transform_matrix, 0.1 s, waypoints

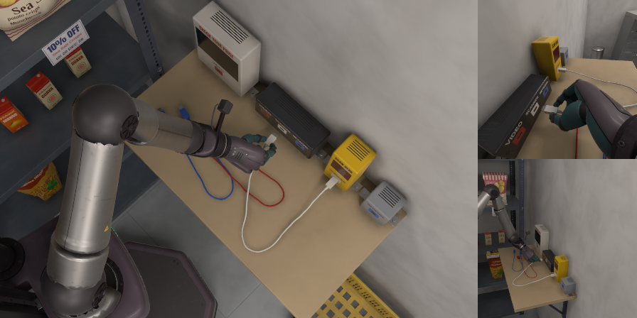R 576 88 61, 67 16 -73, 23 -97 0, 4, tips 16 33 124, 16 60 125, 6 45 63, -10 43 56, -22 42 51. Camera 269 -247 1275, 18 27 -95, 83 -56 0
matrix: 0.707 0.234 0.667 0.576 0.173 -0.972 0.158 0.088 0.685 0.003 -0.728 0.061; gripper: 0.004; thumb: 0.016 0.033 0.124; index: 0.016 0.060 0.125; middle: 0.006 0.045 0.063; ring: -0.010 0.043 0.056; little: -0.022 0.042 0.051

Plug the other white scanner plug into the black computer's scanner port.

matrix: 0.715 0.193 0.672 0.580 0.143 -0.981 0.130 0.096 0.684 0.003 -0.729 0.050; gripper: 0.000; thumb: 0.017 0.041 0.122; index: 0.017 0.053 0.123; middle: 0.006 0.045 0.062; little: -0.021 0.041 0.052
